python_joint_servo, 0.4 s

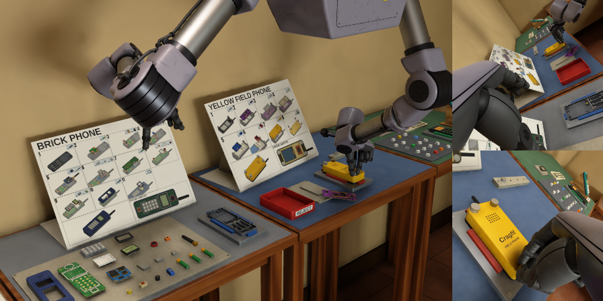R joints -35 -5 91 -50 -52 96, 186 -330 57, -1 0 -100, 35 -94 0, 5, tips 15 36 124, 21 57 126, 5 56 125, -12 41 58, -27 38 53. L joints -18 53 125 90 -68 -58, 319 281 293, 0 -17 -98, -18 97 -17, 96, tips 15 12 123, 26 -105 124, 5 -106 125, -16 -106 122, -40 -102 103. Torso joints 736. Base. Camera -834 987 767, 73 -58 -36, -63 -78 -3
right.servo_j([-0.603, -0.080, 1.596, -0.872, -0.915, 1.680])
right.gripper.move(0.005)
right.move_thumb(0.015, 0.036, 0.124)
right.move_index(0.021, 0.057, 0.126)
right.move_middle(0.005, 0.056, 0.125)
right.move_ring(-0.012, 0.041, 0.058)
right.move_little(-0.027, 0.038, 0.053)
left.servo_j([-0.308, 0.928, 2.179, 1.564, -1.193, -1.016])
left.gripper.move(0.096)
left.move_thumb(0.015, 0.012, 0.123)
left.move_index(0.026, -0.105, 0.124)
left.move_middle(0.005, -0.106, 0.125)
left.move_ring(-0.016, -0.106, 0.122)
left.move_little(-0.040, -0.102, 0.103)
torso.move(0.736)
base.move(0.000, 0.000, 0.000)

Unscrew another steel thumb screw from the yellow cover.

right.servo_j([-0.729, 0.088, 1.650, -0.590, -0.398, 0.964])
right.gripper.move(0.000)
right.move_thumb(0.016, 0.048, 0.121)
right.move_index(0.020, 0.052, 0.124)
right.move_middle(0.005, 0.051, 0.123)
right.move_ring(-0.011, 0.041, 0.057)
right.move_little(-0.027, 0.039, 0.051)
left.servo_j([-0.307, 0.929, 2.179, 1.564, -1.193, -1.016])
